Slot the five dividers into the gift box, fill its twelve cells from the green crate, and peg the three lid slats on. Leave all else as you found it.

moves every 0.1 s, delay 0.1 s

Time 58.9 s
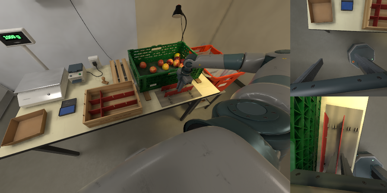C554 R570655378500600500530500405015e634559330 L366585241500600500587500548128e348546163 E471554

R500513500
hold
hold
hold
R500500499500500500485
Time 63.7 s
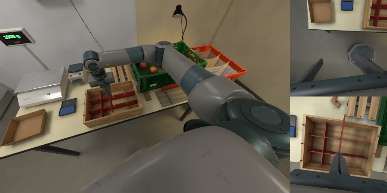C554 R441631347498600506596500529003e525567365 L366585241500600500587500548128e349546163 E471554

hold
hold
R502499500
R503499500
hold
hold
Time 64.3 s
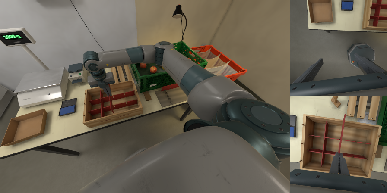C554 R441631347498600506596500529003e525567365 L366586241500600500587500549128e349546163 E471554

hold
R502504500
R502509499
R502512499
R501512498
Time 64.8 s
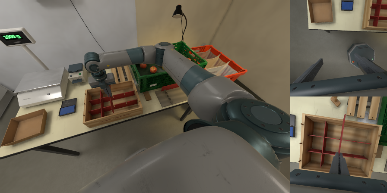C554 R442633347498600506596500529003e525568365 L366586241500600500587500548128e349546163 E471554

R501511498
R501510497
R502511498
R502511498
R502512499498500499500
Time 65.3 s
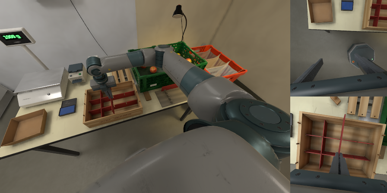C554 R442638346498600507596500529003e525571365 L366586241500600500587500548128e349546163 E471554

R501512499497500499500
R501512499495500498500
R501512500495500498500
R501513500496500499500
R501516499
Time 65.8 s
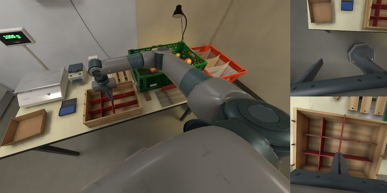C554 R442643347500600502596500529003e525574364 L366586241500600500587500548128e349546163 E471554

R501522499
R502528499
R502531499
R501530499
R501526499
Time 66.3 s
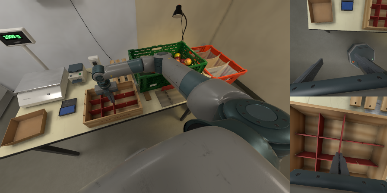C554 R442653347500600501596500529003e525579363 L366586241500600500587500548128e349546163 E471554

R501520499
hold
R502507499
hold
hold
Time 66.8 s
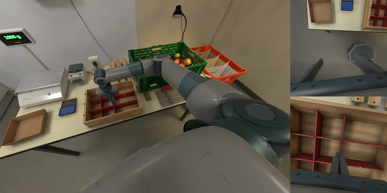C554 R441658347500600501596500529003e525582362 L366586241500600500587500548128e348546163 E471554

R502507499499500500512
hold
hold
hold
hold
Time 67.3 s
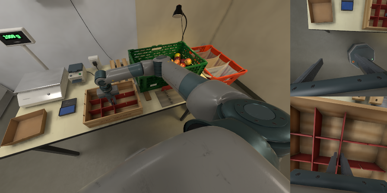C554 R442660346500600500596500529015e525583361 L366585241500600500587500548128e349546163 E471554

hold
hold
hold
R501487500
R501474500
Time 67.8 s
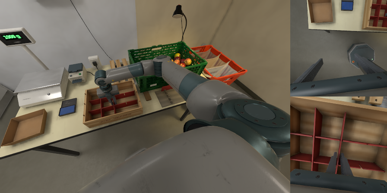C554 R442660347500600500596500529015e525583361 L366586241500600500587500548128e349546163 E471554

R501458500
R503449500
R511449503500503500500
R523455507500507500500
R541470514501514500500
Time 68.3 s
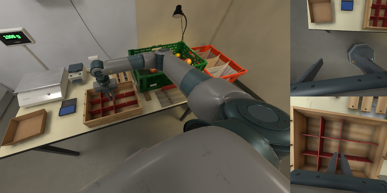C554 R443643347499600500596501528015e526575364 L366586241500600500587500548128e349546163 E471554

R556484520502520501500
R566494524502523501500
R570498525502524501500
R570499525502525501500
R570499525502525501500
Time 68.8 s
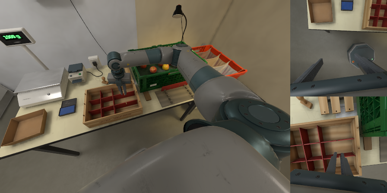C554 R466637356498600503600502500015e548571368 L366585241500600500587500548128e348546163 E471554

R568499524502524501500
R566499523502523501500
R564501523502522502500
R563502523502522502500
R564504523501523503500
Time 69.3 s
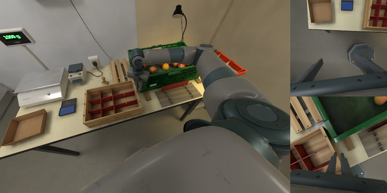C554 R492637366497600507594505467015e576570365 L366585241500600500587500549128e348546163 E471554

R566505523501524503500
R568507524501524503500
R569507525502524503500
R570507526502525504500
R571507525502525504500
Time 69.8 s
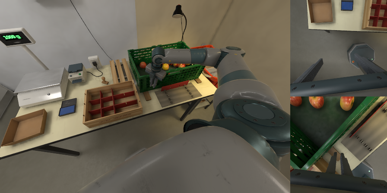C554 R519640376496599510578510438015e603568355 L366585241500600500587500548128e348546163 E471554

R570507525502525504500
R570507525502525503500
R570507525502525503500
R569507525502524503500
R563506523502523503500
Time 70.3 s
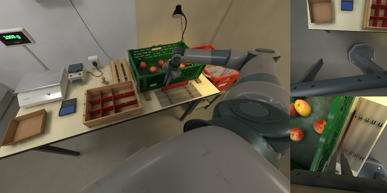C554 R547643387495599514551515415015e624563341 L366585241500600500587500548128e348546163 E471554

R554506519502520503500
R538509513501514502500
R524512508
R511510503
hold
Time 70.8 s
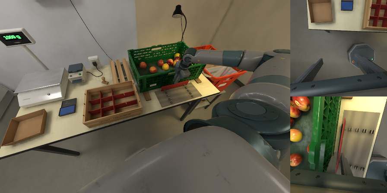C554 R564647393495599516531517406015e633559332 L366585241500600500587500548128e348546163 E471554

hold
hold
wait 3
R499499499
hold
hold
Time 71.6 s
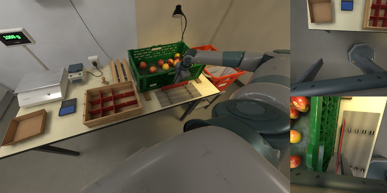C554 R565648393495599516530517406015e633560332 L366585241500600500587500548128e348546163 E471554

hold
R500507499
R500514499
R500518499
R500516499
R500511499
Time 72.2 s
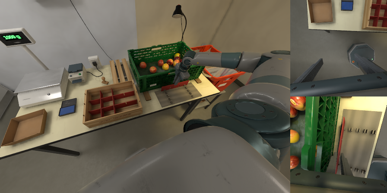C554 R565652393495599516531517406015e632561333 L366585241500600500587500548128e348546163 E471554

R500506499
hold
R500500499500500500485
R500499499
hold
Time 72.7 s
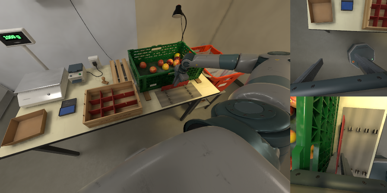C554 R564655393495599516530517406007e632562333 L366585241500600500587500548128e348546163 E471554

hold
hold
hold
R500490500
R500480500
R501470498499500500500
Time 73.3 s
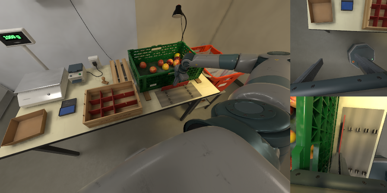C554 R564655393495599516530516406003e632562333 L366585241500600500587500548128e348546163 E471554

R501465494496500499500
R501462487490500497500e496491506
R498460478485498495500e492491511
R488462467487492495500e492493510
R477466457492485496500
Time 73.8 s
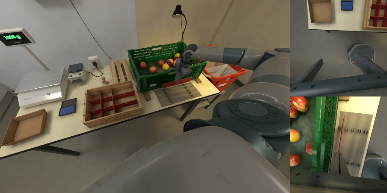C554 R564641390497600508531508405003e632558333 L366585241500600500587500548128e348546163 E471554

R467469449497479498500
R462471446499477499500
R458471446500476500500
R455471448500475500500
R453471451500475500500
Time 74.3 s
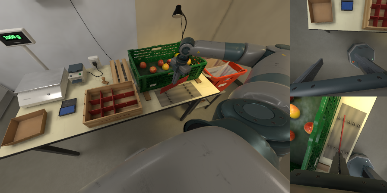C554 R552628372500600502555502416003e630557336 L366585241500600500587500549128e348546163 E471554

R451471454500475500500
R449471458500475500500e461502535
R447470463500474500500e453499539
R445470468501474500500
R444470474501474500500
